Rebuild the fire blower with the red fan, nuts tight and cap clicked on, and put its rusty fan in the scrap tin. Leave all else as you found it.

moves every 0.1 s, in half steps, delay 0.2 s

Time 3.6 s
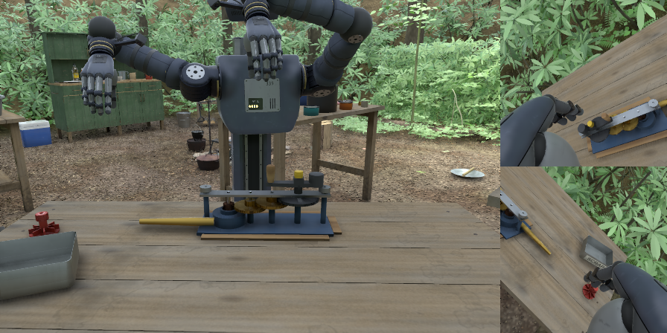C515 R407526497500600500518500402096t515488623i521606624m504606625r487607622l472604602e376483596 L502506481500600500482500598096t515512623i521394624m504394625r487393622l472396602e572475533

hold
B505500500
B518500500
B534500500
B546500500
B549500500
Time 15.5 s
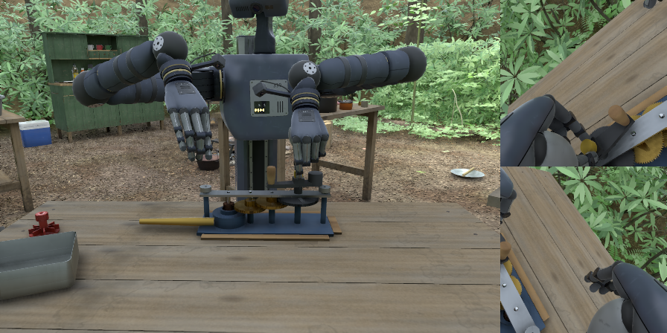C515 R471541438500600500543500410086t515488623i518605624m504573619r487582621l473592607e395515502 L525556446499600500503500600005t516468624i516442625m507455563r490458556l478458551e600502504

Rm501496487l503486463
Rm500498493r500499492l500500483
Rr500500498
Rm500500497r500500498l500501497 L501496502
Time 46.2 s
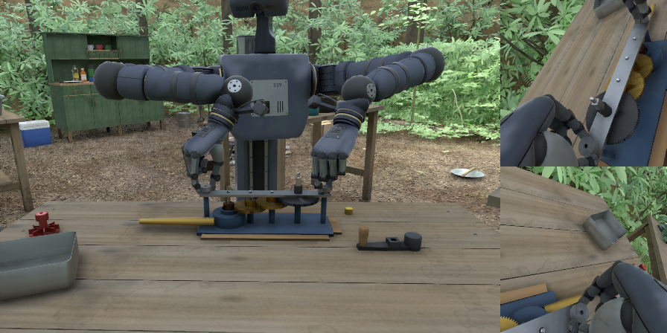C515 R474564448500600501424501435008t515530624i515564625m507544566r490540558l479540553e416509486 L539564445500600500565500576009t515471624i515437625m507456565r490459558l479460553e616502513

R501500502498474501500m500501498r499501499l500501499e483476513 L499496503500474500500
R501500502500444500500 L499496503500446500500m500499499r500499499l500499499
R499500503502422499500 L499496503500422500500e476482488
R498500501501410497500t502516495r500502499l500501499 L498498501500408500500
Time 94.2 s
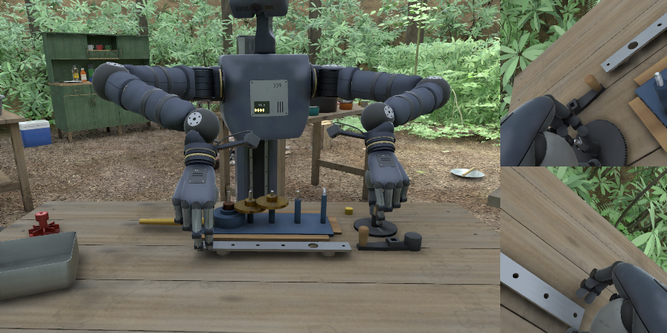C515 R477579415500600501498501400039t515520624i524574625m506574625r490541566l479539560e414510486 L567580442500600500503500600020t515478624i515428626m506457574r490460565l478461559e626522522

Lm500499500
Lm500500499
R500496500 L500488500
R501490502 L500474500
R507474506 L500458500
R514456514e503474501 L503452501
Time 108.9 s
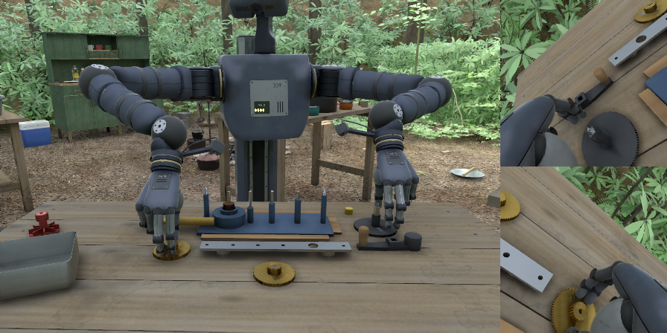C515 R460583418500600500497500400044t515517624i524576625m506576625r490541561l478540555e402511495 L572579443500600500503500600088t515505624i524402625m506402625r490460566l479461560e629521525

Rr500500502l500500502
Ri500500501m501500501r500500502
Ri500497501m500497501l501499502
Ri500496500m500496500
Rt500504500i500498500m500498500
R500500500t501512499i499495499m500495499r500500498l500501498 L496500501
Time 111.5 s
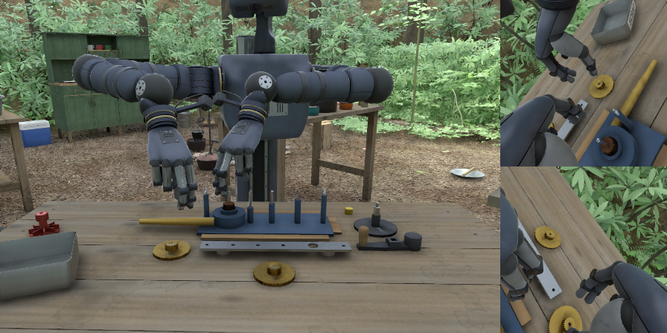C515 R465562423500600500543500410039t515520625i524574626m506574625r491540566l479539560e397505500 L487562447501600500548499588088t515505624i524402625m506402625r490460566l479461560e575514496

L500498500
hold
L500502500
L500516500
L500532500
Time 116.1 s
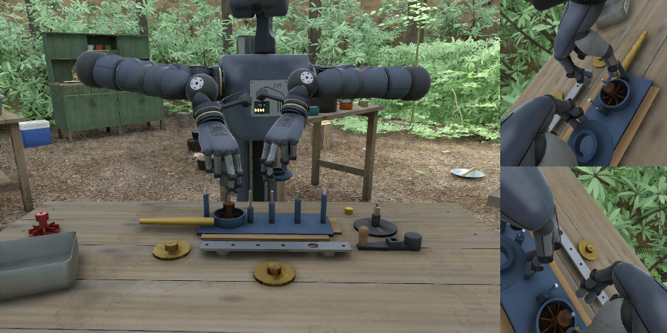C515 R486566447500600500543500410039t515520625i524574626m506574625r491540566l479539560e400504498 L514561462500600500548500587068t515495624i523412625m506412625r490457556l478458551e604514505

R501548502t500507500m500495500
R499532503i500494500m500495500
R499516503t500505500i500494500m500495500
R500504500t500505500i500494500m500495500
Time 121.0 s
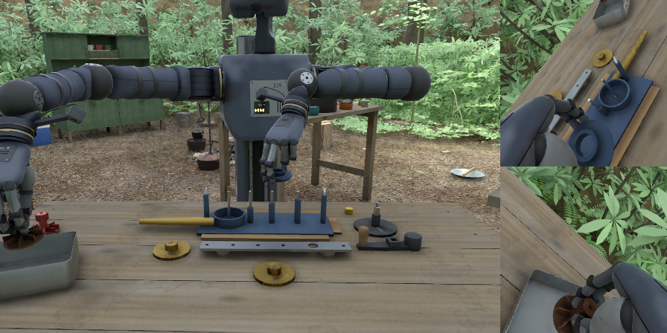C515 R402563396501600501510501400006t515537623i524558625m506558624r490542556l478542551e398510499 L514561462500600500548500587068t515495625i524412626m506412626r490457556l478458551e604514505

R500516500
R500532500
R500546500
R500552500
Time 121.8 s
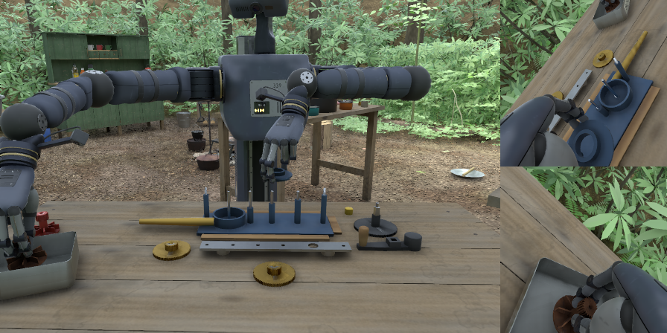C515 R402576396501600501510501400006t515537623i524558625m506558624r490542556l478542551e398516498 L514561462500600500548500587068t515495625i524412626m506412626r490457556l478458551e604514505

R500516500t500505498i499496499m500498499r500501500
Rt500499500i500501500m500501500r500499500
Rt500498500i500502500m500502500r500499500
Rt500498500i500504500m500504500
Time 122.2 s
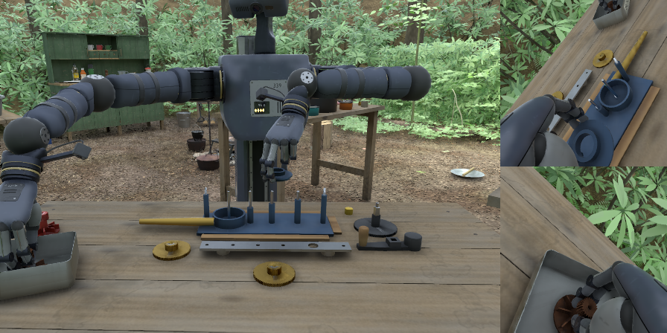C515 R403580396501600500510500400007t515536623i524558625m506558624r490543556l478542551e399518498 L514561462500600500548500587068t515495625i524412626m506412626r490457556l478458551e604514505

Rt500497500i500505500m500504500
Rt500488500i501515500m500514501r500500503l500499504
Rt500486500i500513500m500511501r500499504l500499503
Rt501486501m501509501r500499507l501498505
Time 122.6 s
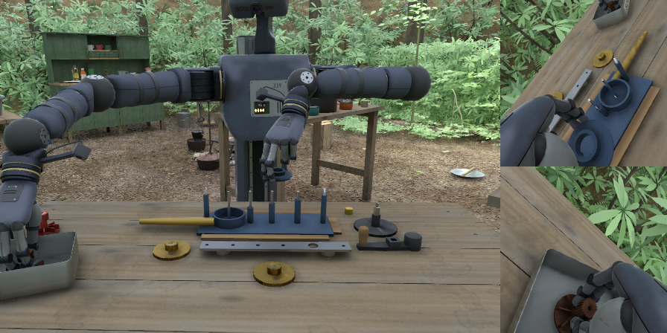C515 R402580396501600500510500400015t515533623i524563625m506563624r490542556l478542551e399518498 L514561462500600500548500587068t515495625i524412626m506412626r490457556l478458551e604514505

Rt500494501i499503501m501505502l500500503
Rt500499501m501504502r500499505l500501503
Rm501504501r500500502l500500502
Rr500500502
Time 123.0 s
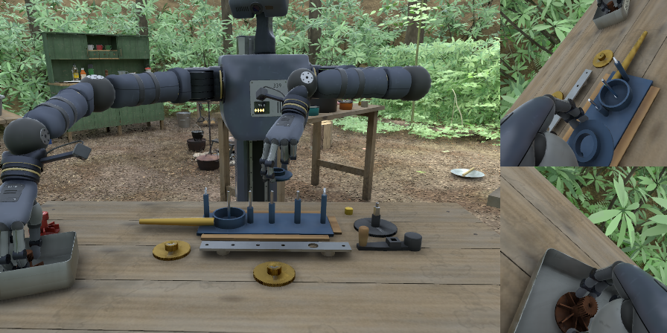C515 R402580396501600500510500400040t515518624i524574625m506573625r490541564l478540556e399518498 L514561462500600500548500587068t515495625i524412626m506412626r490457556l478458551e604514505

Rt500501500m500504501
Ri499500500l501500501
R500500500
R500490500
R500476500m500502501l500499501
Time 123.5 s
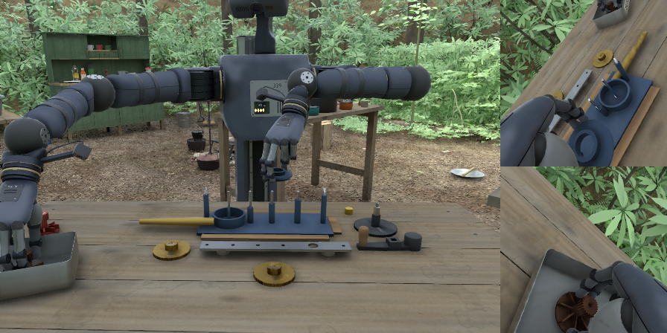C515 R403580396501600500510500400040t515519625i523574626m506574625r490540566l478540558e399518498 L514561462500600500548500587068t515495625i524412626m506412626r490457556l478458551e604514505

R500460500m500499500
R500452504i501500500m500497500e496472506
R489452528500494500500e475474529
R478458555500488500500
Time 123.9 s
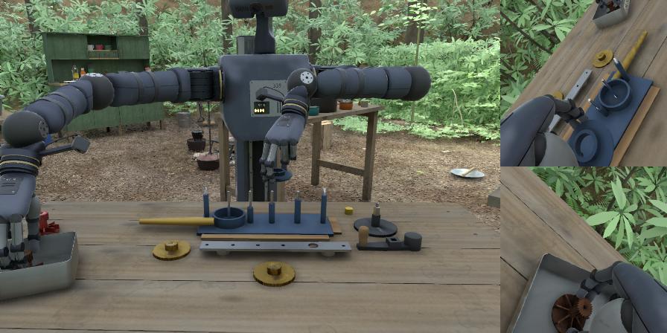C515 R402574396501600500510500400041t515520625i523574626m506576626r490540566l478539559e398514499 L514561462500600500548500587068t515495625i524412626m506412626r490457556l478458551e604514505

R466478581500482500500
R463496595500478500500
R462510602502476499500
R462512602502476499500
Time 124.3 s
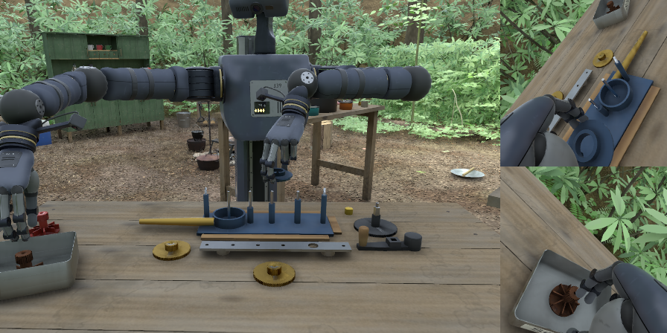C515 R397567409500600500520500402039t515520625i524574626m506574626r490540566l478539559e386513514 L514561462500600501549500587068t515495625i524412626m506412626r490457556l478458551e604514505

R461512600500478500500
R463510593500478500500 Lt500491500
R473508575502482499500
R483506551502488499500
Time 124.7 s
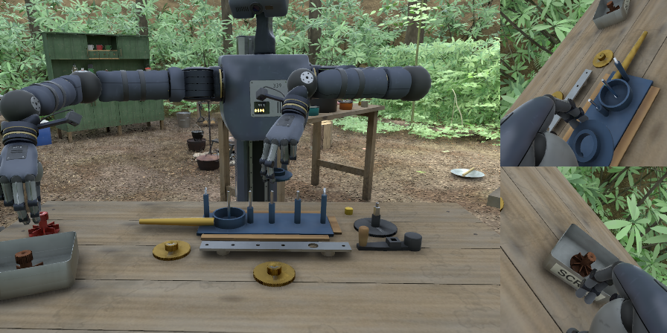C515 R388570430500600500536500407039t515520625i524574626m506574626r490540566l478539559e377516532 L514561462500600501548500587068t515495625i524412626m506412626r490457556l478458551e604514505

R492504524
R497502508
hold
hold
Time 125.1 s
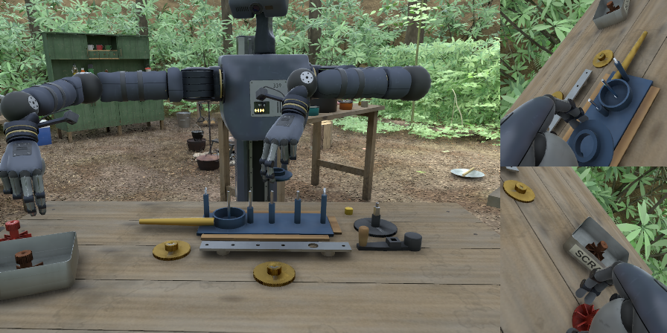C515 R385571439500600500542500409039t515520625i524574626m506574626r490540566l478539559e375517538 L514561462500600500548500587068t515495625i524412626m506412626r490457556l478458551e604514505

R491500488
R481498477
R471498464
R466498455
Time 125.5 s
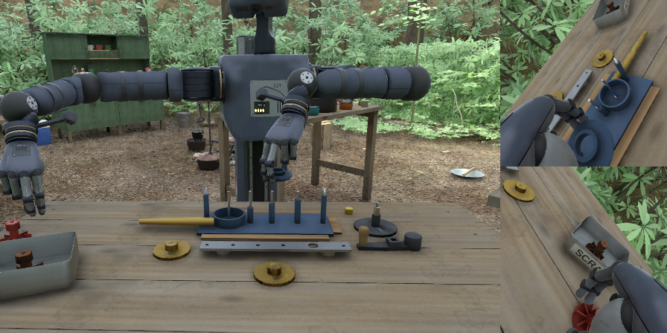C515 R384571437500600501542501409039t515520625i524574626m506574626r490540566l478539559e376516535 L514561462500600500548500587068t515495625i524412626m506412626r490457556l478458551e604514505

R470498460
R477498472e513494465
R489498487e508492482
hold
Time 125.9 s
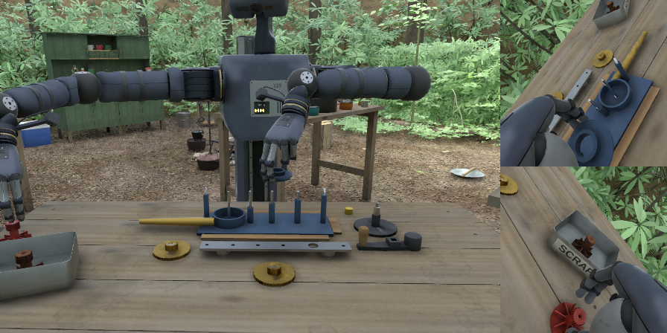C515 R377571429500600501542501409039t515520625i524574626m506574626r490540566l478539559e379516526 L514561462500600500548500587068t515495625i524412626m506412626r490457556l478458551e604514505

R500500500
hold
R500502500
R499508503
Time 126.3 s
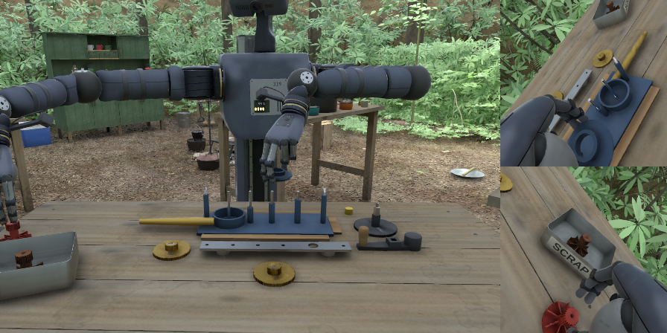C515 R376571428500600501542501409039t515520625i524574626m506574626r490540566l478539559e380515525 L514561462500600501548500587068t515495625i524412626m506412626r490457556l478458551e604513505

R499516503
R499520503
R501520502499498498500t500505500i500495500m500495500
R500516500t500512500i500487500m500487500
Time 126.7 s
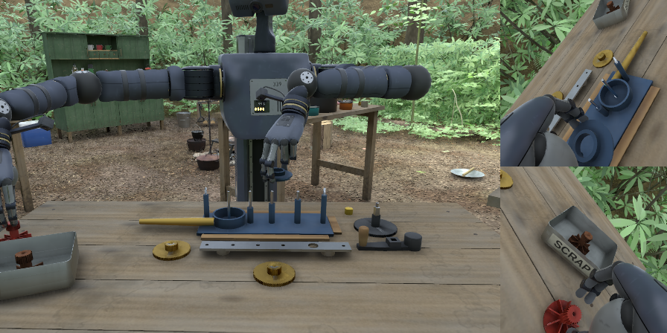C515 R376574428500600501542501409039t515520625i524574626m506574626r490540566l478539559e380516525 L514561462500600500548500587068t515495625i524412626m506412626r490457556l478458551e604513505

R500514500t500512500i500487500m500487500
Rt500512499i500490499m500491499
Rt500500499i500497499
Rt501510497i498493498m500494497r500500498l501500499
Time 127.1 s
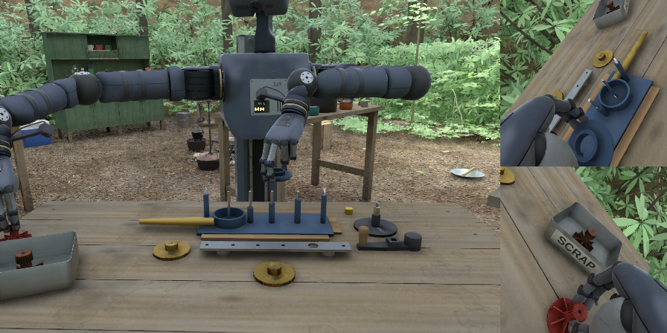C515 R376576428501600500543500410017t515530625i524562626m506562626r490540566l478539560e380516525 L514561462500600500548500587068t515495625i524412626m506412626r490457556l478458551e604513505

Rt503522492i497489496m499490495r500500497l501500497
Rt504530488i497485495m499487494r500500497
Ri498485494r500500497l501500497
Ri498484494m500487494r500500497
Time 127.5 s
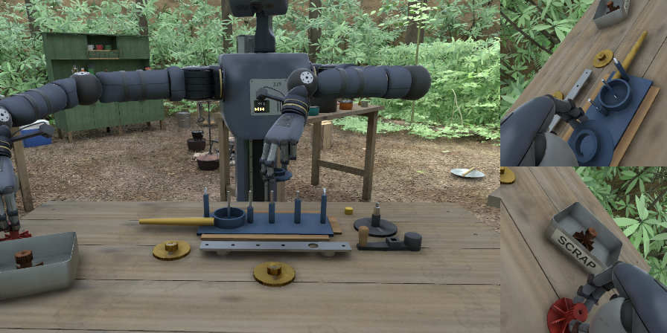C515 R376577428501600500543500410014t515531624i524561626m506560625r490540564l479539557e380516525 L514561462500600500548500587068t515495625i524412626m506412626r490457556l478458551e604513505

R500492500r500500497l501501498
R503482501m499487494r500500497l500500498
R519464504
R541452506i496484494r500501497l500500498
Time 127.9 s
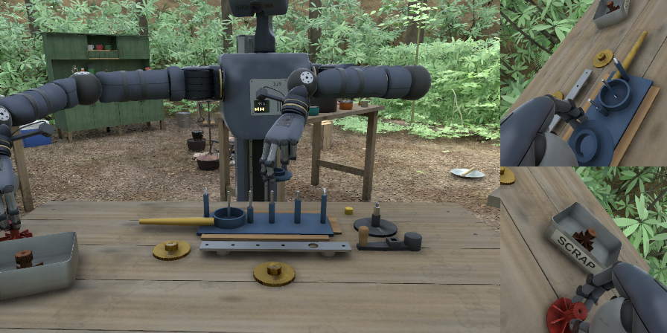C515 R376575428500600500543500410014t515532624i525561626m507560625r490540560l479540554e380516525 L514561462500600501548500587068t515495625i524412626m506412626r490457556l478458551e604513505

R568456511
R589466515
R603474517r500501498l500501499
R604478516
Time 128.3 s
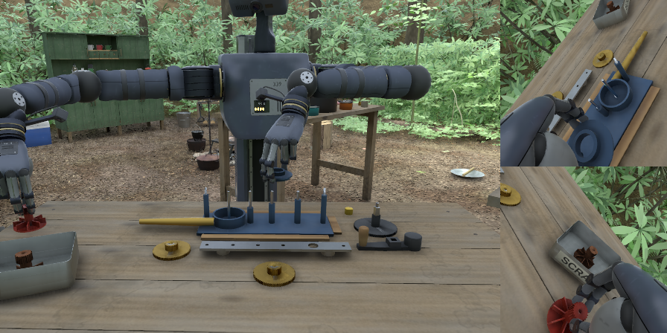C515 R389567431500600500543500410014t515532624i525561626m506560625r490541558l479540552e378515530 L514561462500600500548500587068t515495625i524412626m506412626r490457556l478458551e604513505

R604482516
R604480516r499502499l500501499
R607480517
R607480517
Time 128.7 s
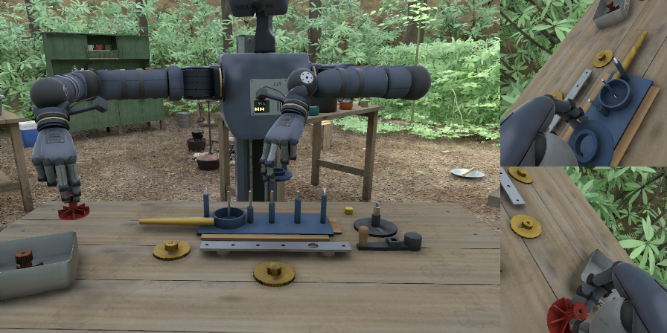C515 R411562434500600500543500410014t515532624i525561626m506560625r490542556l478541551e377515532 L514561462500600501548500587068t515495625i524412626m506412626r490457556l478458551e604513505

R605480518
R605482518
R604480516
R606480515
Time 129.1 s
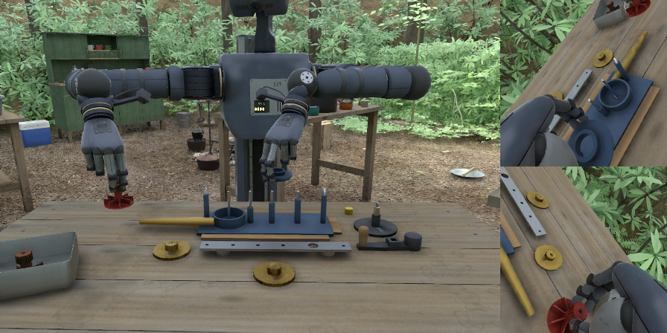C515 R434558439500600500543500410014t515532624i525561626m506560625r490543556l478541551e379514527 L514561462500600500548500587068t515495625i524412626m506412626r490457556l478458551e604513505

R607480517
R605480518e531464447
R604480516e536454443
R604478516e545462438
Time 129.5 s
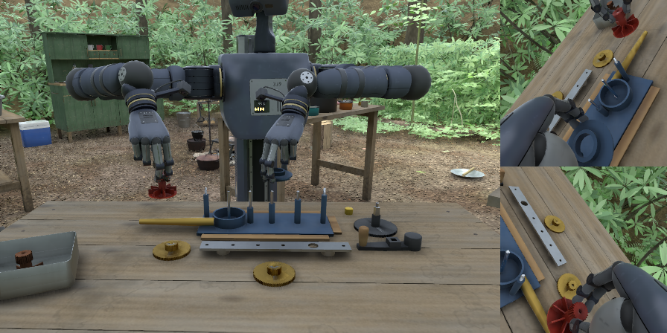C515 R457555443500600500543500410014t515532624i525561626m506560625r490543556l478541551e384511516 L514561462500600500548500587068t515495625i524412626m506412626r490457556l478458551e604513505

R605482518e549472437
R600486516e550474440
R578500513i496483493
R553516510
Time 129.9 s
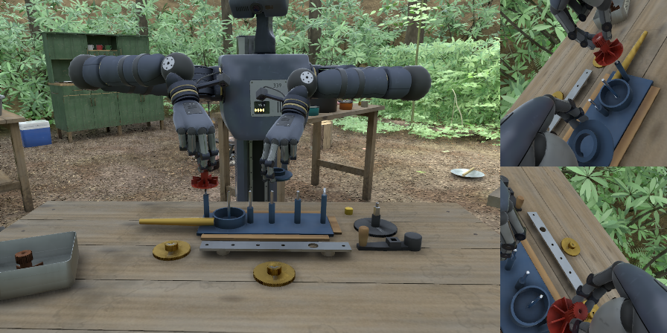C515 R478551446500600500543500410014t515532624i525561626m506560625r490543556l478541551e395503504 L514561462500600500548500587068t515495625i524412626m506412626r490457556l478458551e604514505

R526520505
R507514502
hold
hold
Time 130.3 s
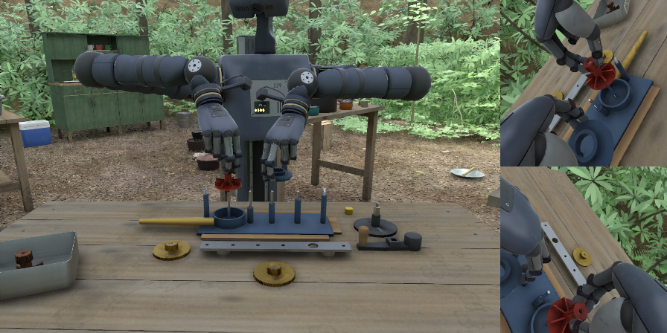C515 R486554448500600500543500410014t515532624i524561626m506559625r490543556l478541551e399503499 L514561462500600500548500587068t515495625i524412626m506412626r490457556l478458551e604514505

hold
hold
R500504500496500500500
R500508500493500498500
R500510500495500498500
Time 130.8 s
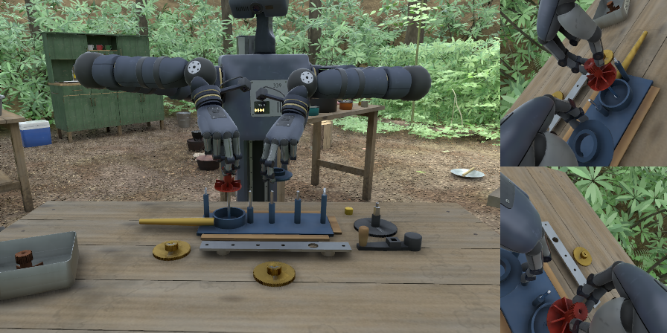C515 R486554448501600500543500410014t515532624i524561626m506559625r490543556l478541551e399504499 L514561462500600500548500587068t515495625i524412626m506412626r490457556l478458551e604514505

R500510500
R500512500
R500512500
R501512502
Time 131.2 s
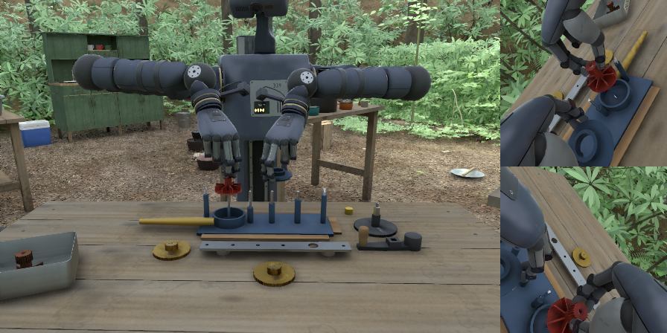C515 R486556447502600497543497410014t515532624i524561626m506560625r490543556l478541551e398505499 L514561462500600500548500587068t515495625i524412626m506412626r490457556l478458551e604514505

R501516502
R498518501
R498518501t503528489i496482493m500489495
R498518501
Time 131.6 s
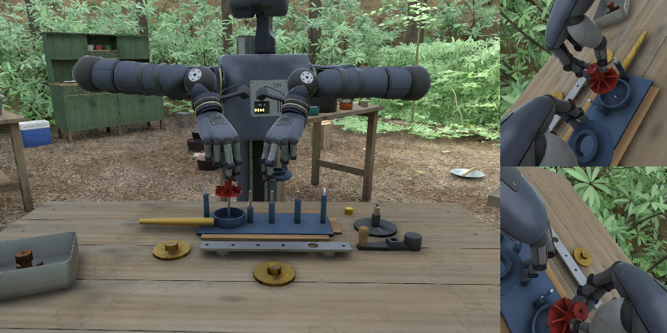C515 R486558447502600497543496410013t515532624i524561625m506559625r490543556l478541551e398506499 L514561462500600500548500587068t515495625i524412626m506412626r490457556l478458551e604514505

R500516500
hold
hold
hold
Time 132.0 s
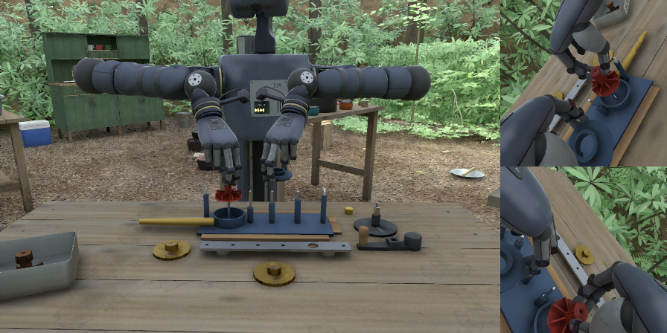C515 R486560447502600497543496410014t515532624i523561626m506559625r490543556l478541551e398507499 L514561462500600500548500587068t515495625i524412626m506412626r490457556l478458551e604514505

R500500500500500500500
hold
hold
hold
R500500500
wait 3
Rt501521492i498486495m500491496
Rt500507498i499495499m500497499
Rt500499500i500501500m500501500
Rt500498500i500502500m500502500
Rt500498500i500503500m500503500
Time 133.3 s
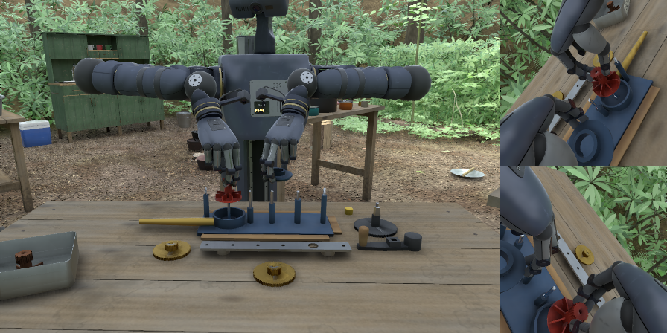C515 R486560447502600497543496410016t515530624i523562626m506560625r490543556l478541551e398507499 L514561462500600500548500587068t515495625i524412626m506412626r490457556l478458551e604514505

Rt500497500i500504500m500504500
Rt500494500i500506500m500508500r500498504l500499503
Rt500496500m500506500r500499504
Ri500502500r500498507l501498506
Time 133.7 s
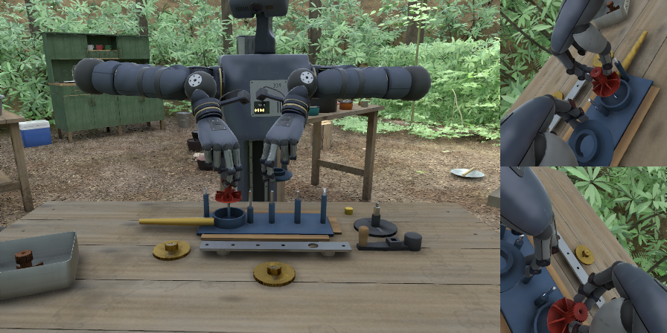C515 R486560447502600497543496410023t515527624i523566626m506564625r490543556l478541551e398507499 L514561462500600500548500587068t515495625i524412626m506412626r490457556l478458551e604514505

Rr500499504l501499503
R500496500r500501503
R500486500r500500502l500500502
R498474501r500499503l501499502
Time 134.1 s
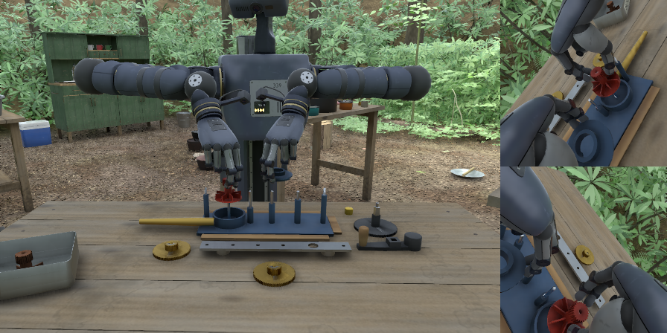C515 R486560447502600497543496410031t515524624i523569626m506569625r490541563l478539556e398507499 L514561462500600500548500587068t515495625i524412626m506412626r490457556l478458551e604514505

R500476500503500503500l500500502
R503484501508500503500l501500502
hold
hold
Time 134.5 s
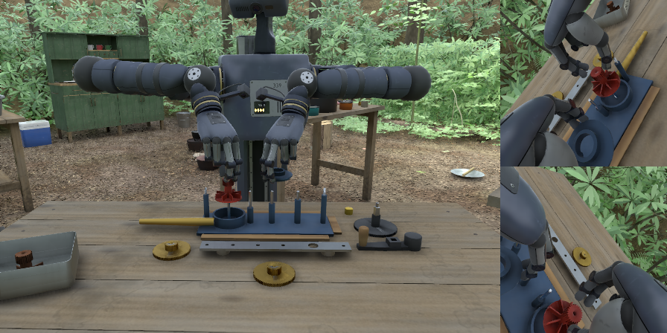C515 R486556447501600498543498410031t515524624i523569626m506569625r490540565l478539559e399505499 L514561462500600500548500587068t515495625i524412626m506412626r490457556l478458551e604514505

hold
Rt500504501i500493500m500495500
hold
Rt500505500i500493499m500495500
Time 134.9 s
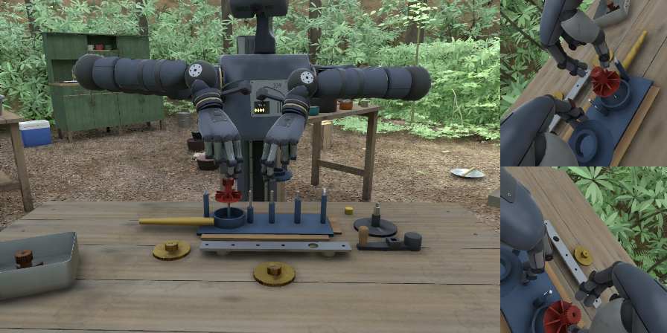C515 R486556447500600500543500410030t515524624i523569626m506569625r490540566l479539560e399505499 L514561462500600500548500587068t515495625i524412626m506412626r490457556l478458551e604514505

Rt500506500i500493500m500495500
Rt500506500i500494500m500495500
Rt500506500i500495500m500495500
Rt500506500m500495500
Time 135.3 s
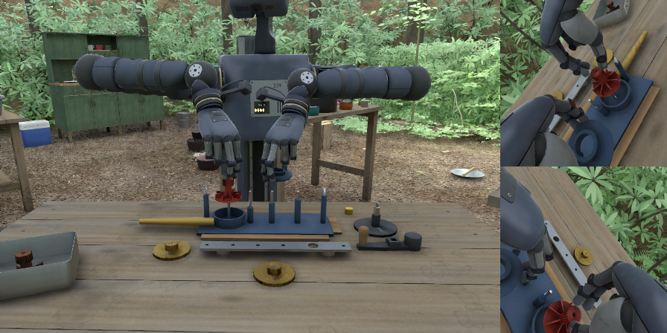C515 R486556447500600500543500410015t515530625i524559626m506562626r490540566l479539560e399505499 L514561462500600500548500587068t515495625i524412626m506412626r490457556l478458551e604514505

Rt500504499i500497499m500498499
Rt501505498m500498499r500500498l500500498
Rt500501500i500501500m500499500r500500501l500501500
R500508500r500500501l500500501
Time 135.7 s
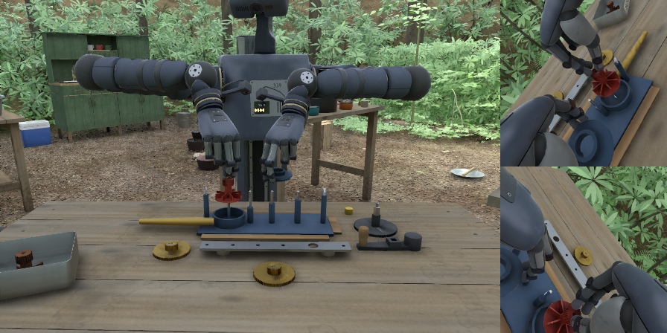C515 R486556447500600500543500410003t515538624i524554625m506557625r490540565l479539559e399505499 L514561462500600500548500587068t515495625i524412626m506412626r490457556l478458551e604514505

R500524500l500500501
R500540500
R499550503
R499556503 Lt501491500
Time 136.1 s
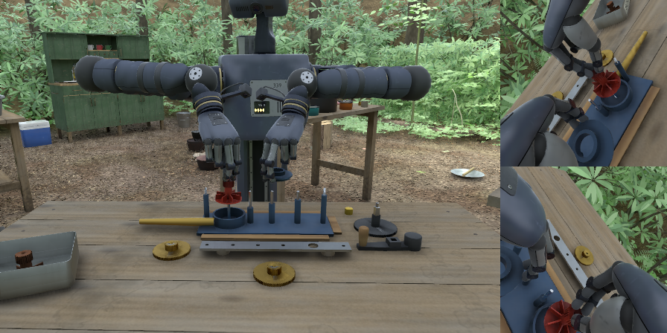C515 R486559447501600499543499410003t515537625i523555625m506556625r490540566l478539560e399506498 L514561462500600500548500587068t515495625i524412626m506412626r490457556l478458551e604514505

R499556503m501501501
R497560503i501502501e506518493
R497558503e503514497
R497552503i501503501
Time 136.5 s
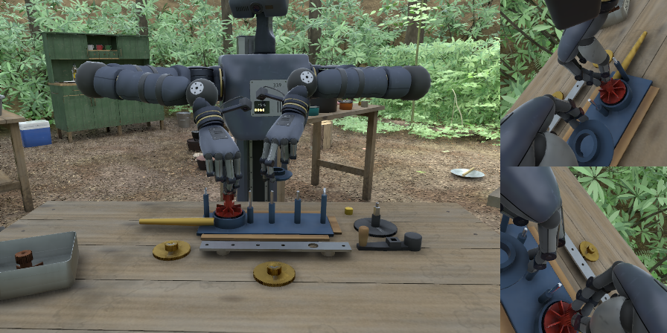C515 R486567447501600499543498410002t514537625i523554625m506555625r490540566l478539560e399510498 L514561463500600500548500587068t515495625i524412626m506412626r490457556l478458551e604513505

R497548503t501501499
R497540503
Rt501502499i501505502m500503502
R497532503m500504502
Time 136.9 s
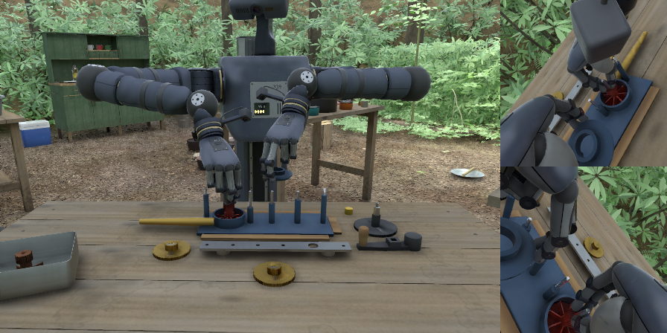C515 R486571447502600497543497410003t514536624i523553624m507554624r490540566l478539560e399511497 L514560463500600500549500587068t515495625i524412626m506412626r490457556l478458551e604514505

R497522503i500503501m500501501
R495510504t501505499i500502501m500500501r500500497l501500498
R497500503t501504499
R497496503t501502499i500502500m500501500
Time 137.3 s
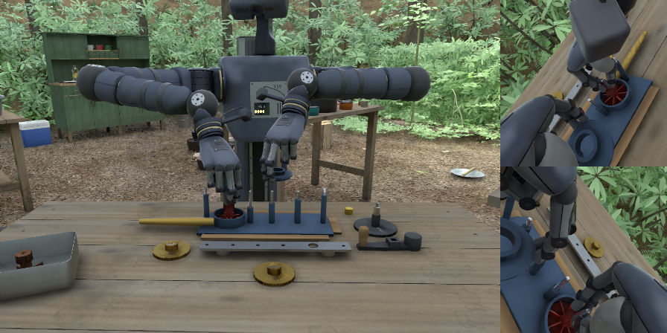C515 R486571447501600499543498410002t514537624i523554625m506555624r490540566l479539559e399511498 L514561462500600500548500587068t515495625i524412626m506412626r490457556l478458551e604514505

R498496501t500493501i501508501m500509501r500500501
R500496500t500484501i501516501m500517501r500500502l500500502
Rt500483500i500516500m500517500
Rt500488500
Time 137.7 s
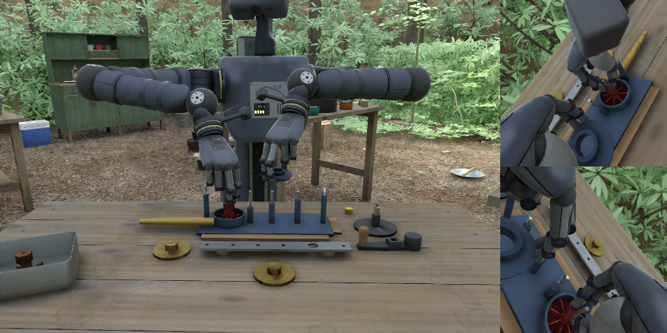C515 R486570447501600500543500410017t515531624i524564626m506563626r490540565l479539558e399511498 L514561462500600500548500587068t515495625i524412626m506412626r490457556l478458551e604514505

hold
Rt500498500
hold
hold
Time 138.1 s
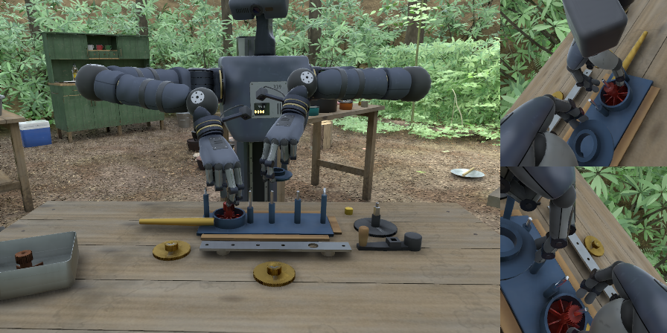C515 R486570447500600500543500410039t515520624i523574625m506574625r490540566l479539560e399511498 L514561462500600500548500587068t515495625i524412626m506412626r490457556l478458551e604514505

hold
R500482500 L500484500
R497464499 L500466500
R486446490 L500454500
R470442477 L501454502
R450466459 L500454500
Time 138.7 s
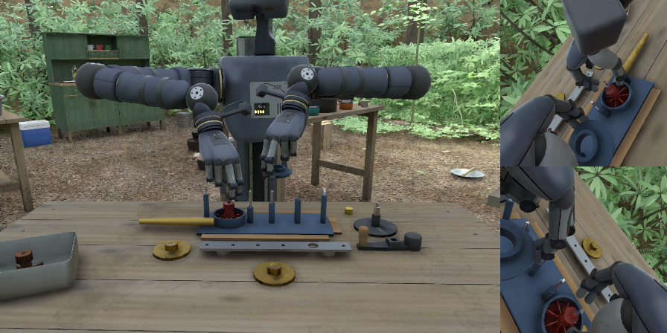C515 R485565447500600500543500410039t515520624i523574625m506574625r490540566l479539560e399509499 L514556462500600501548500587068t515495625i524412626m506412626r490457556l478458551e604511505

R432498444 L500454500
R423524437e482508520 L500454500
R420536436e488512513 L495458498
R424538439 L474478486
